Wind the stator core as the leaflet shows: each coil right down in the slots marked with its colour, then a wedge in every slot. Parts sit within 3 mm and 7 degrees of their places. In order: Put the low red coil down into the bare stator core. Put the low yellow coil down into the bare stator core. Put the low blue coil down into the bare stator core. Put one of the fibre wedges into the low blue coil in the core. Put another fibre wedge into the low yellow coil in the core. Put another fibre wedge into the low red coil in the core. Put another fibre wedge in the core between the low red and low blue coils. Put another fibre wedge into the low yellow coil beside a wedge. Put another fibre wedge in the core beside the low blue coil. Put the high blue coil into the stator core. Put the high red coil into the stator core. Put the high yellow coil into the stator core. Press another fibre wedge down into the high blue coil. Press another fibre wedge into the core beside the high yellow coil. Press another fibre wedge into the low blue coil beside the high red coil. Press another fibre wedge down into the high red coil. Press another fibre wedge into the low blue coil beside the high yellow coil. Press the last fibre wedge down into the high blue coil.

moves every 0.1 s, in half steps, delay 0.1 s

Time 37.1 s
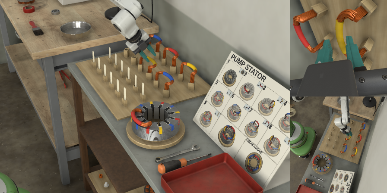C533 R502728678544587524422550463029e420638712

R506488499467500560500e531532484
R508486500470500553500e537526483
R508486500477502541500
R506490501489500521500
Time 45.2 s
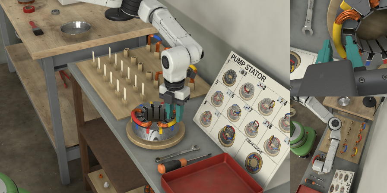C533 R520727564503600498418503557028e486646637

R501462588500476500500e487474581
R501486615500464502500e475484599
R501502630500452502500e465498601
R499510632500446502500e457500601
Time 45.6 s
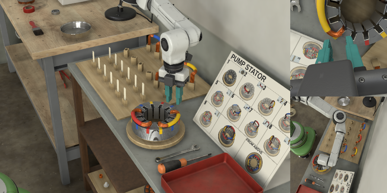C533 R520719580503600499410503542028e483641653

R499512632500444502500
R502512633501444504500
R500514634501444504500
R499514632500446502500e442504576
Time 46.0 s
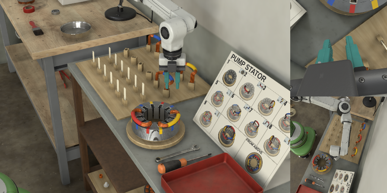C533 R520722608502600500400502504028e473642673

R500512628500448502500e442502568
R502510619500452502500e448500556
R500508593500464502500
R499504562500478500500
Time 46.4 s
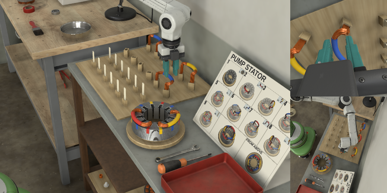C533 R520725635500600500406500466028e461643688

R499502529500490500500
R500500510
hold
hold
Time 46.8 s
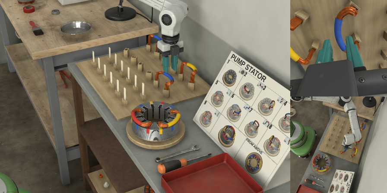C533 R520725643500600500410500456028e457643691

hold
R500518500
R500536500
R500544498
R500540498
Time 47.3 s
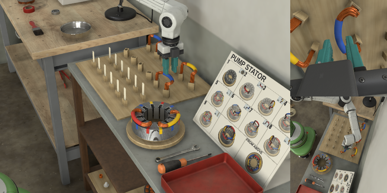C533 R520729644500600500410500457028e457646690

R498526500
hold
hold
hold
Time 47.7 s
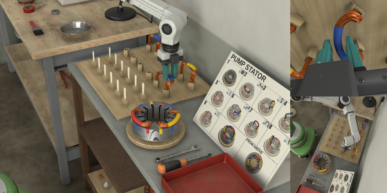C533 R520735643500600500410500457028e457649689

R500498500502500500472
hold
R500500498500500500500
R500500500
Re504494499
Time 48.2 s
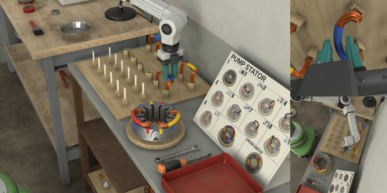C533 R520735643500600501410500457028e457649689

hold
hold
hold
R500494500
R500476500
